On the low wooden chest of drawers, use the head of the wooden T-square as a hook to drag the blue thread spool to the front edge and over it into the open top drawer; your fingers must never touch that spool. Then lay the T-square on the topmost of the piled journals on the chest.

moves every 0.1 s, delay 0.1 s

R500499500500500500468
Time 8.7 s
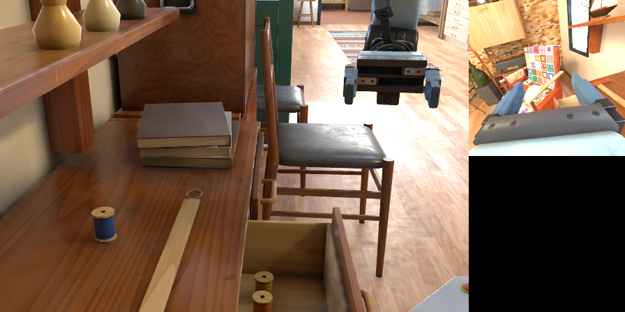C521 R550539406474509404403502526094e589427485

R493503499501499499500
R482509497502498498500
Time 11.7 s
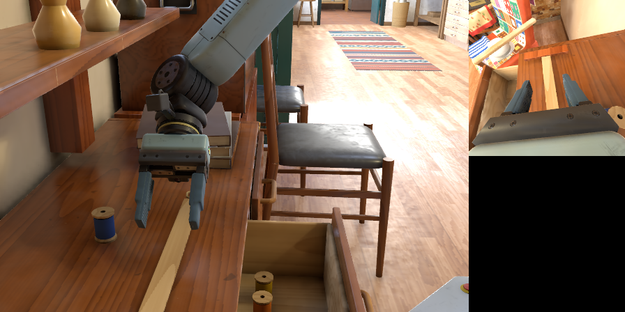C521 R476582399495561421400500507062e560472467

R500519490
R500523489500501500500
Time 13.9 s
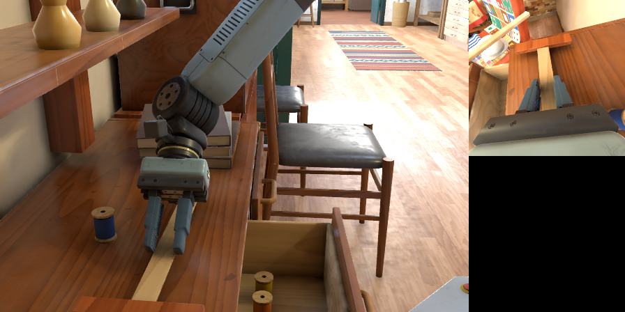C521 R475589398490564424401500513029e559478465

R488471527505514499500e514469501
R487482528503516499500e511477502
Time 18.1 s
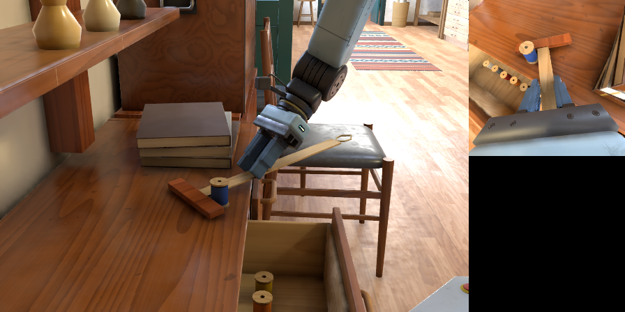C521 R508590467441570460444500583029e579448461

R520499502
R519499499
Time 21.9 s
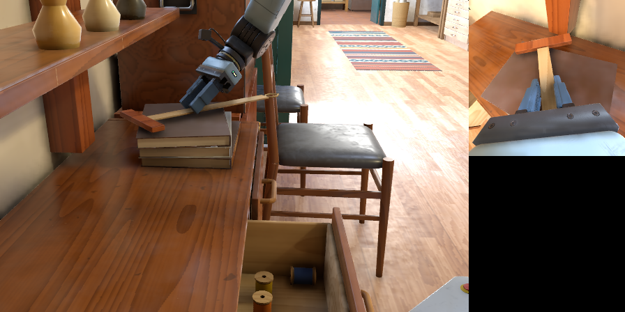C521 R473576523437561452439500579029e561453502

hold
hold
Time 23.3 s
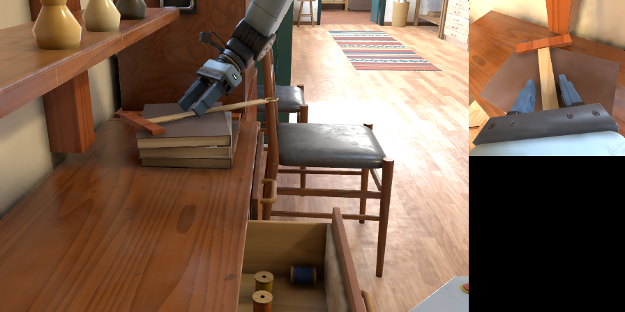C521 R474576523437561452439499579051e561454502

R510477503500500500539
R516474502e516479498
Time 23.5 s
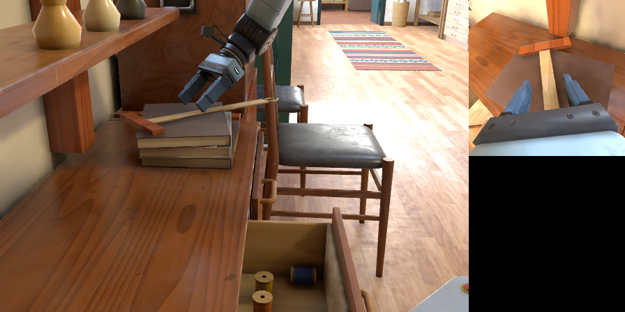C521 R476570524437561452439499580073e564449503

R523475501e518477496
R526476499
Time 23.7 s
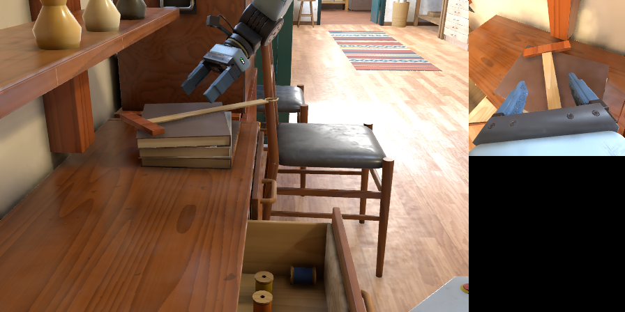C521 R479567524437561452439499580087e566446502

R523479500
R516486499
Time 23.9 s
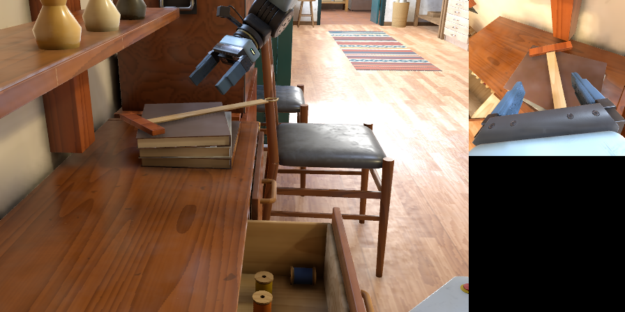C521 R484562524437561452440499580094e570441502

R508493499
hold
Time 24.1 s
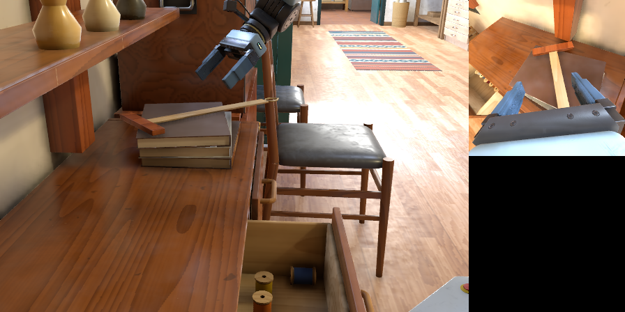C521 R487560524437561452440499580094e573437502

hold
hold
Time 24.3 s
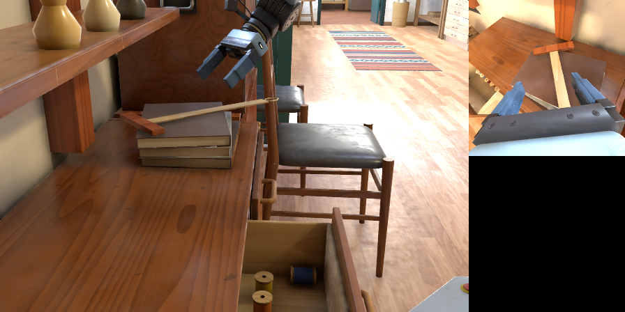C521 R488559524437561452439499580094e574437502

hold
hold
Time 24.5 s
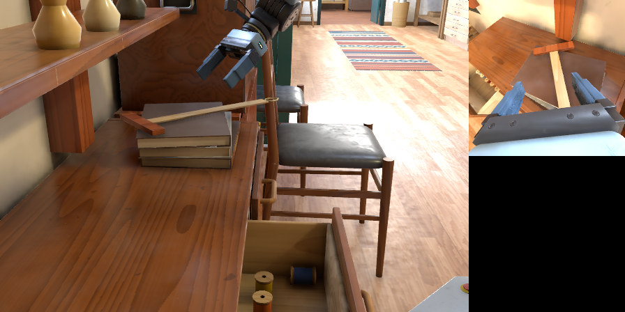C521 R488559524437561452439499579094e574437502

hold
hold
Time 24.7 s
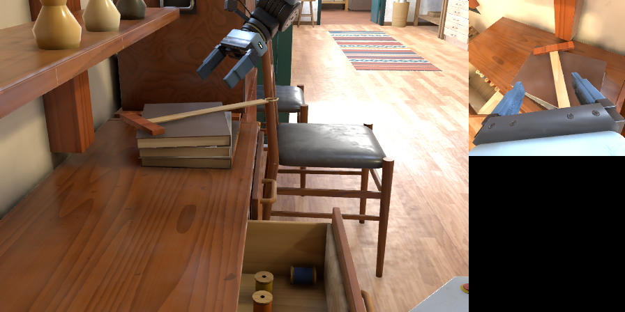C521 R488559524437561452439499579094e574437502

hold
hold
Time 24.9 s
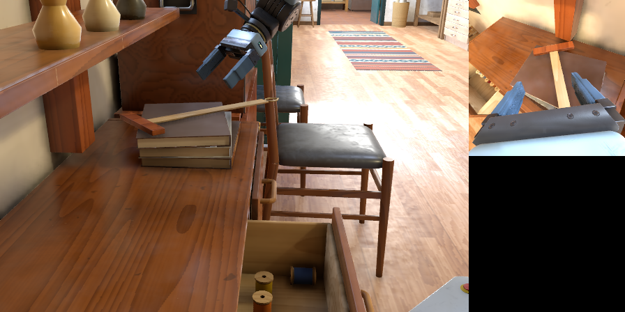C521 R488560524437561452439499579094e574437502

hold
hold
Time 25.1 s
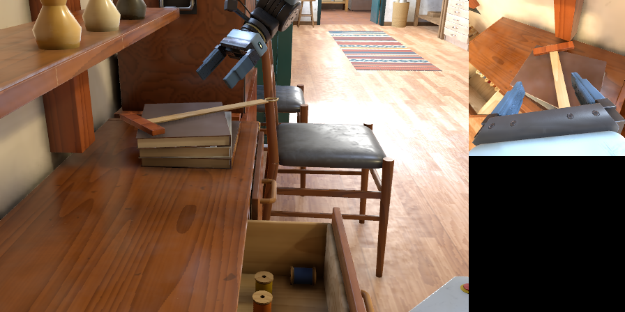C521 R488560524437561452439499579094e574437502

hold
hold
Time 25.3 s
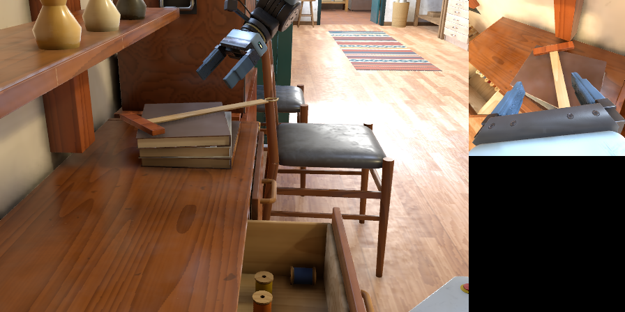C521 R488560524437561452439499579094e574437502

hold
hold
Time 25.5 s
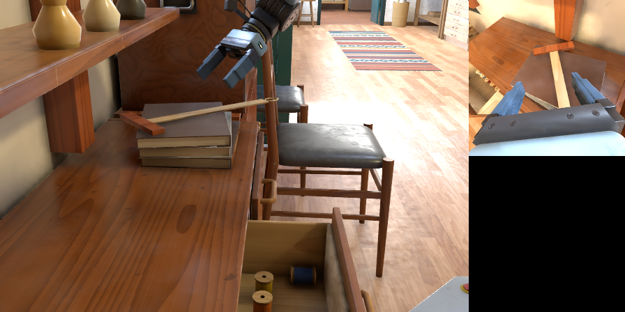C521 R488560524437561452439499579094e574437502

done
